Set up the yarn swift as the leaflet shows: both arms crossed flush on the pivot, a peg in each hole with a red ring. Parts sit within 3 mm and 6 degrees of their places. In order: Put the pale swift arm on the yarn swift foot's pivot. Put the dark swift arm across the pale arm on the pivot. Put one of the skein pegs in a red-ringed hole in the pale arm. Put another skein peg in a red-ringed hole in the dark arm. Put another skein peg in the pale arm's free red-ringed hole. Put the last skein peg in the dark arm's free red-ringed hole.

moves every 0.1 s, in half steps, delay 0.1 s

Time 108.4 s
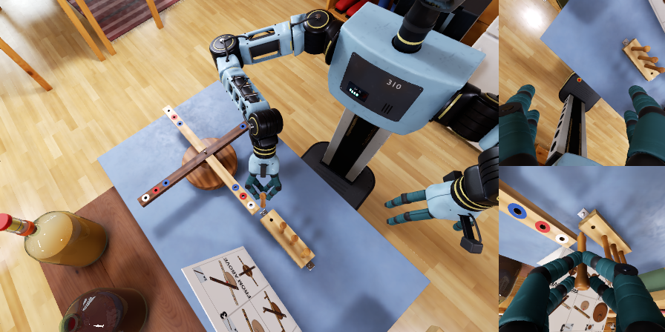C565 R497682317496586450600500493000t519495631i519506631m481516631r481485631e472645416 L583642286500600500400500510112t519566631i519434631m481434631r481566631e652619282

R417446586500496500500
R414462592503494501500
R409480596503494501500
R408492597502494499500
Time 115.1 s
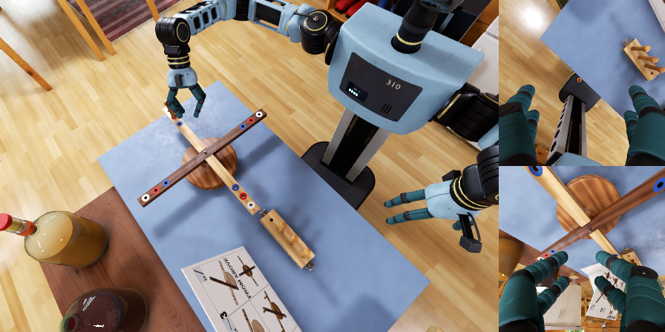C565 R444662372501587451600501503033t519475631i519525631m481525631r481475631e483636462 L583642287500600500400500510112t519566631i519434631m481434631r481566631e652620282

R594498406499504498500
R592498407e468512440
R592498407499504498500e469510428
R592500407e470510421
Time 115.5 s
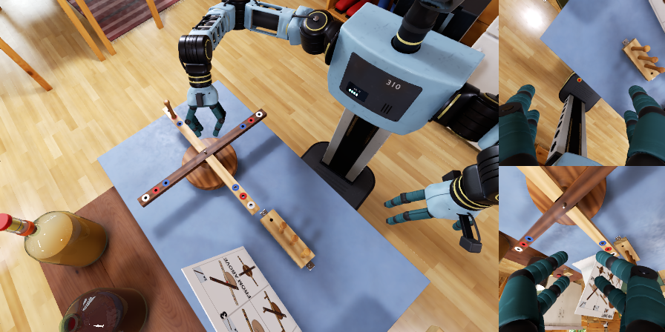C565 R460662355500587451600500501033t519475631i519525631m481525631r481475631e478638453 L583642287500600500400500510112t519566631i519434631m481434631r481566631e652620282

R592502407497504499500e473512415
R591506408498504501500
R590516411
R589528413500504500500
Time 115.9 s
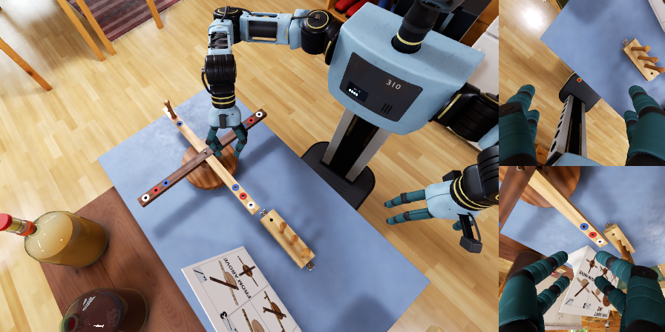C565 R476663338499587451600500498033t519475631i519525631m481525631r481475631e473640438 L583642287500600500400500510112t519566631i519434631m481434631r481566631e652619282

R585542415
R581554420497504499500
R578566423497504499500e509526415
R574570425e515528414
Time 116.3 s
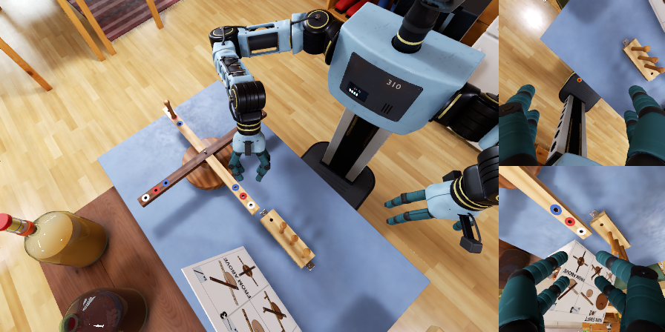C565 R491670322498587451600500496033t519475631i519525631m481525631r481475631e472644420 L583642286500600500400500510112t519566631i519434631m481434631r481566631e652619282

R574572425498504501500e520528414
R574572428
R570568430498504501500
R565564437
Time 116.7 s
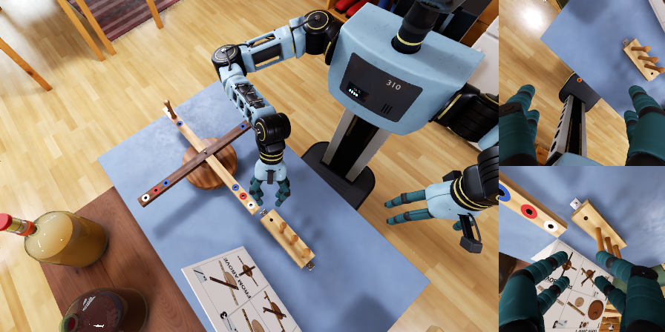C565 R504683308496587451600500493033t519475631i519525631m481525631r481475631e475649404 L583642286500600500400500510112t519566631i519434631m481434631r481566631e652620282

R547554455
R528542475
R512524492
R503512501
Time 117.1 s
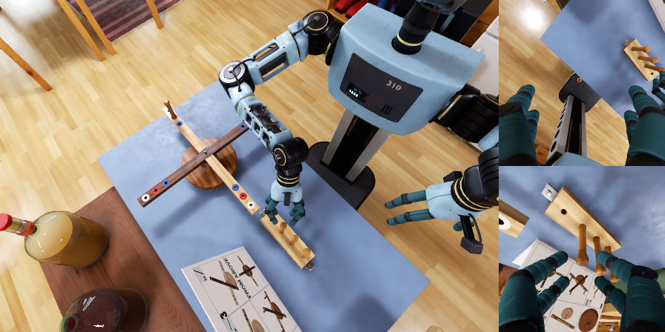C565 R513692299496587451600500492033t519475631i519525631m481525631r481475631e480653394 L583642286500600500400500510112t519566631i519434631m481434631r481566631e652620282

hold
hold
hold
hold
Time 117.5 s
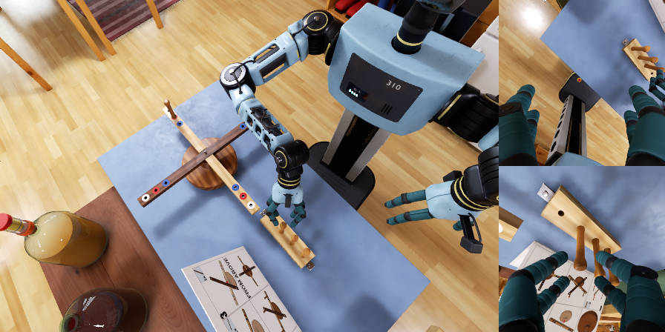C565 R514694299496587450600500492033t519475631i519525631m481525631r481475631e481654393 L583642286500600500400500510112t519566631i519434631m481434631r481566631e652620282

hold
hold
R497500504
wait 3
R499508503
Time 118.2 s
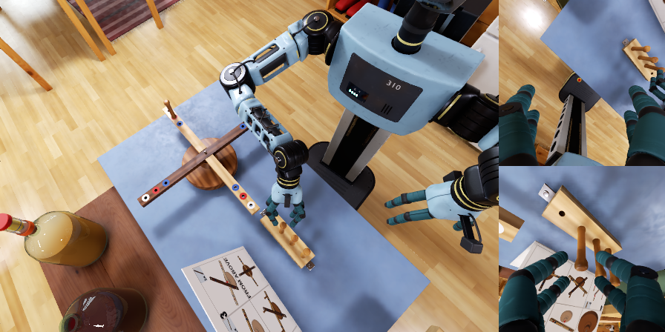C565 R513694299496587450600500492033t519475631i519525631m481525631r481475631e481654394 L583642286500600500400500510112t519566631i519434631m481434631r481566631e652620282

R500518504
R500528504
R502530504t500505500i500495500m500496500r500505500
R501526502
